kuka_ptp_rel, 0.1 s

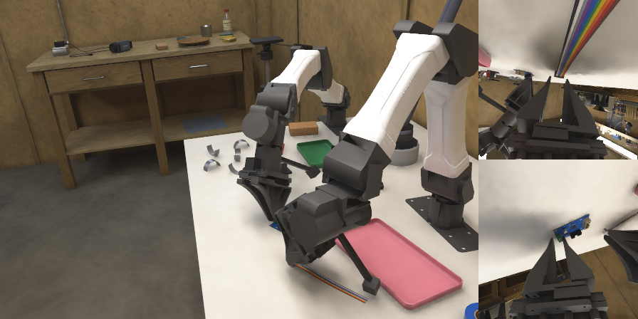R joints 54 62 40 43 87 26, 400 207 16, 30 48 -82, -53 80 28, 17. L joints -27 14 119 39 40 -79, 396 358 22, 43 -64 -64, 83 56 -1, 27. Camera 564 950 517, -12 -90 -43, -98 17 -8

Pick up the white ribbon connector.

R: PTP_REL {A1 0.01, A2 -0.08, A3 0.16, A4 -0.12, A5 0.04, A6 0.02}
R: GRIP(17.2)
L: PTP_REL {A1 0.00, A2 0.16, A3 0.00, A4 -0.01, A5 0.00, A6 -0.04}
L: GRIP(26.8)
